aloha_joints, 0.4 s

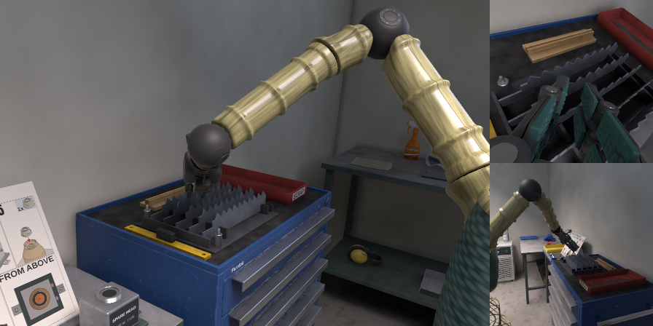R joints 143 23 38 114 83 81 128, 753 -226 1078, 47 -62 -63, -81 -59 -1, 19. Torso joints 552. Base. Camera 264 624 1398, 38 -89 -25, -91 -41 7
[2.496, 0.399, 0.663, 1.996, 1.454, 1.417, 2.238, 0.17, 0.552, 0.000, 0.000, 0.000]

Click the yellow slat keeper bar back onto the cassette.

[2.513, 0.440, 0.691, 2.090, 1.286, 1.265, 2.123, 0.29, 0.552, 0.000, 0.000, 0.000]
